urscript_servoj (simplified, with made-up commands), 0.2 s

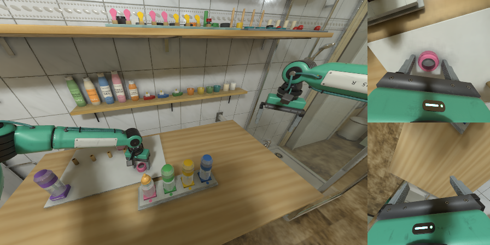R joints 132 54 -122 96 -67 90 -117, 581 -363 1168, 0 0 -100, 47 88 0, 110. L joints 98 45 -119 104 91 -66 51, 568 247 883, -1 0 -100, 10 100 0, 71. Torso joints 649. Base. Camera 144 2 1459, 83 2 -55, 3 -100 0
right: servoj([2.2980, 0.9390, -2.1377, 1.6762, -1.1646, 1.5777, -2.0338])
right: rq_move(0)
left: servoj([1.7170, 0.7856, -2.0763, 1.8096, 1.5798, -1.1590, 0.8978])
left: rq_move(90)
set_torso([0.649])
set_base([0.000, 0.000, 0.0000])

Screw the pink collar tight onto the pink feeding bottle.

left: rq_move(162)
